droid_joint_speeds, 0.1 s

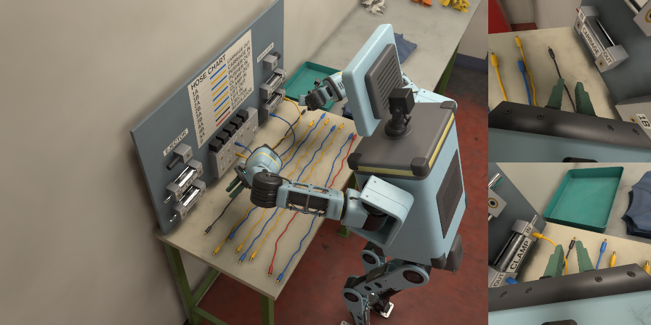R joints 116 47 -110 105 43 -96 -57, 570 -377 130, 45 -63 -63, -85 -52 -7, 24. L joints 119 23 -119 92 56 -93 -47, 597 245 101, 44 62 -66, 84 -53 6, 22. Torso joints 453. Base. Camera -133 1167 1489, 40 -56 -72, -85 -53 -6

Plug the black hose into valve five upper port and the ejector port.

[-0.14, -0.28, 0.13, -0.69, 0.28, -0.18, 0.23, 0.78, -0.15, -0.01, -0.04, -0.55, 0.25, -0.11, 0.07, 0.80, 0.000, 0.000, 0.000, 0.00]
